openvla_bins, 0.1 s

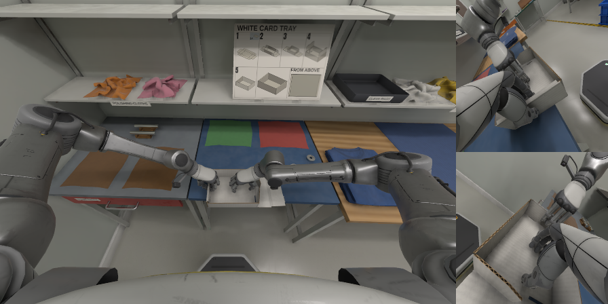R 73 183 749, -1 64 77, -100 0 0, 60, tips 13 14 133, 25 92 135, 7 87 135, -11 89 132. L -91 172 731, -2 63 77, -100 -1 -2, 4, tips 17 -41 133, 25 -61 134, 6 -62 134, -11 -63 130. Base. Head 0 50. Camera 710, 0 -64 -77

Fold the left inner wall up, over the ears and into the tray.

128 128 128 128 128 128 138 128 128 128 128 128 128 128 128 128 128 128 128 128 129 129 128 128 128 0 127 128 128 128 128 128 128 128 128 128 128 128 128 128 128 128 128
